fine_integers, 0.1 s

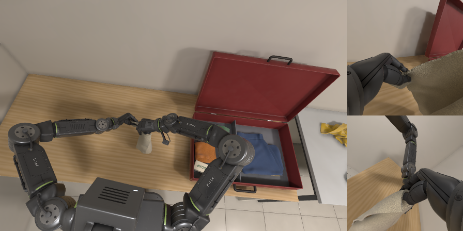R 429 -5 1118, 1 30 -95, 3 95 30, 0, tips 11 30 103, 17 37 104, 3 40 106, -11 39 103, -23 40 92. L 526 37 1010, -9 -79 -60, -99 14 -4, 0, tips 12 -33 105, 19 -44 106, 2 -41 106, -11 -38 103, -23 -40 91. Base. Camera 112 -88 1965, 45 -7 -89, 7 -99 12
42881,-470,111823,558,31012,4758,0,1141,2967,10330,1736,3743,10381,346,3978,10634,-1051,3851,10270,-2312,4016,9217,52562,3743,100975,15218,-17814,7991,0,1197,-3260,10510,1871,-4379,10604,158,-4056,10558,-1077,-3845,10253,-2263,-3972,9129,0,0,0

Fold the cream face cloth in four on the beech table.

42604,1,111460,557,31037,4563,0,1653,5719,8967,1545,2232,9563,445,2938,9965,-1048,3837,10263,-2309,4090,9213,53290,4313,101695,14103,-19625,6835,3,1739,-6713,8562,1509,-2226,9513,473,-3138,10057,-1077,-3841,10253,-2262,-3967,9129,1,-10,-3
